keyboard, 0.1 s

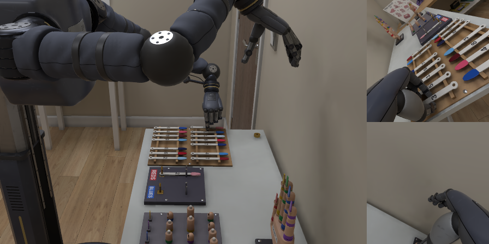R 214 274 890, 0 100 0, 100 0 -6, 96, tips 15 -12 123, 21 106 124, 4 106 125, -13 107 122, -28 104 102. L 99 678 1306, 0 100 -9, 1 9 100, 2, tips 15 -34 124, 16 -58 126, 7 -44 73, -10 -41 64, -21 -40 58. Camera 699, 0 45 89, 100 0 0

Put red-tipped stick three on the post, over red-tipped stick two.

L> a1 r14 s4 x2
